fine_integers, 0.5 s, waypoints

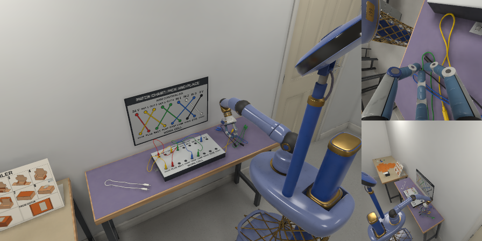R 504 -61 73, -65 18 -74, 71 -20 -67, 8, tips 0 -12 147, 11 7 146, -10 6 147. Base. Camera -408 974 1157, 69 -44 -57, -57 -82 -6
50433,-6100,7267,-19812,-15131,5861,831,0,-1164,14670,1124,679,14645,-1024,566,14653,0,0,0

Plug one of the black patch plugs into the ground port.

51173,-6474,5741,-19808,-15129,5862,1619,0,-1815,14670,1583,905,14641,-1579,919,14654,0,-8,-1
